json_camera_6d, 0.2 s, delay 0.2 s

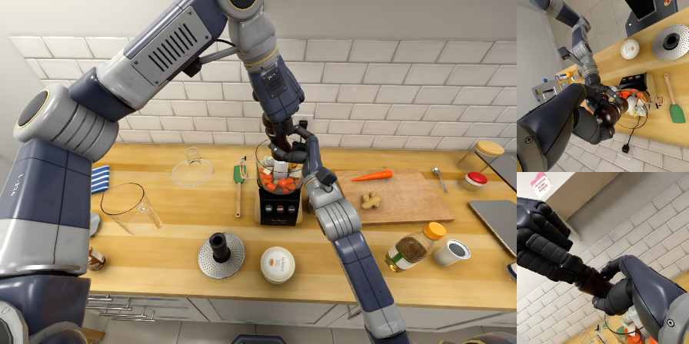R 52 -84 527, -79 -40 48, 56 -78 28, 35, tips 15 21 124, 23 71 125, 6 71 125, -10 43 56, -22 42 51. L 33 -120 461, 9 6 99, -52 -85 10, 41, tips 16 -17 124, 23 -74 125, 6 -74 126, -10 -43 56, -22 -42 51. Base. Head 2 46. Camera 656, 0 -69 -72
{"right": {"position": [0.052, -0.084, 0.527], "rotation": [-0.261, -0.487, -0.833, 0.562, -0.779, 0.279], "gripper": 0.035, "thumb": [0.015, 0.021, 0.124], "index": [0.023, 0.071, 0.125], "middle": [0.006, 0.071, 0.125], "ring": [-0.010, 0.043, 0.056], "little": [-0.022, 0.042, 0.051]}, "left": {"position": [0.033, -0.120, 0.461], "rotation": [-0.848, 0.528, 0.041, -0.522, -0.847, 0.100], "gripper": 0.041, "thumb": [0.016, -0.017, 0.124], "index": [0.023, -0.074, 0.125], "middle": [0.006, -0.074, 0.126], "ring": [-0.010, -0.043, 0.056], "little": [-0.022, -0.042, 0.051]}, "base": [0.000, 0.000, 0.000], "head": [0.035, 0.804]}

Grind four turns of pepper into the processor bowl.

{"right": {"position": [0.053, -0.084, 0.526], "rotation": [-0.261, -0.488, -0.833, 0.560, -0.779, 0.281], "gripper": 0.020, "thumb": [0.018, 0.043, 0.118], "index": [0.022, 0.061, 0.123], "middle": [0.006, 0.061, 0.122], "ring": [-0.010, 0.043, 0.055], "little": [-0.021, 0.041, 0.052]}, "left": {"position": [0.030, -0.120, 0.463], "rotation": [-0.878, -0.162, 0.450, 0.162, -0.986, -0.040], "gripper": 0.026, "thumb": [0.013, -0.039, 0.119], "index": [0.022, -0.062, 0.123], "middle": [0.006, -0.062, 0.122], "ring": [-0.011, -0.042, 0.056], "little": [-0.022, -0.042, 0.051]}, "base": [0.000, 0.000, 0.000], "head": [0.037, 0.804]}
